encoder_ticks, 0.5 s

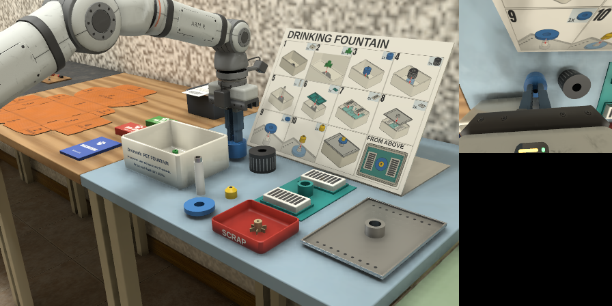R joints -16 64 45 0 72 5, 768 208 56, -1 0 -100, 19 -98 0, 10. Torso joints 497. Camera 150 -690 444, 52 77 -37, 82 -57 -6
1863,2773,2555,2052,2868,2107,10,497

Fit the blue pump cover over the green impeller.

1831,2701,2559,2052,2937,2138,0,497
